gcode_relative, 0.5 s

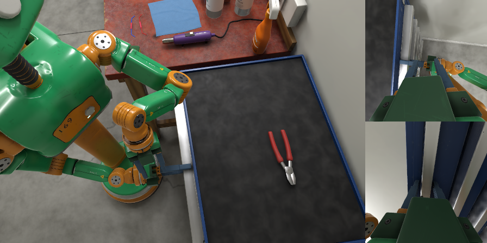R 408 105 64, 72 70 0, 0 0 -100, 36. L 352 25 178, 27 -18 -94, -55 -84 0, 43. Camera 514 -20 855, -26 29 -92, 80 61 -3

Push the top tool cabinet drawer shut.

T1 G91 G1 X-13.7 Y-14.1 Z-0.2 A0.2 B0.1 C0.0 S51.6
T2 G91 G1 X0.7 Y-0.8 Z-0.2
